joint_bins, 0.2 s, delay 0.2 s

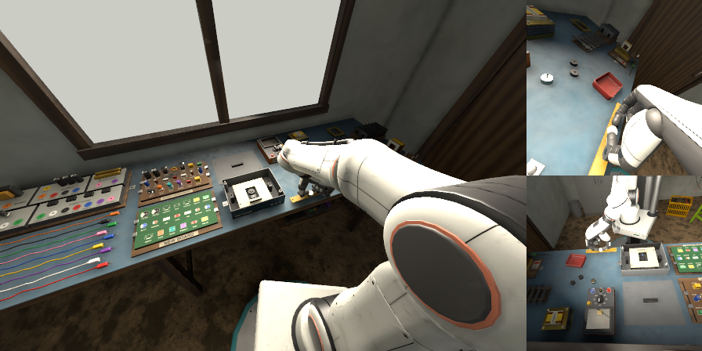R joints -15 -3 128 -63 66 87, 506 -7 20, 0 1 -100, 44 -90 -1, 9, tips 24 42 155, 26 80 158, 9 64 89, -14 60 80, -31 60 72. Torso joints 338. Base. Head 4 45. Camera 21 163 606, 70 5 -71, 8 -100 0

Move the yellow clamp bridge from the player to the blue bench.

128 128 128 128 128 128 0 128 128 128 128 128 128 128 128 128 128 128 128 128 128 128 128 128 128 128 128 128
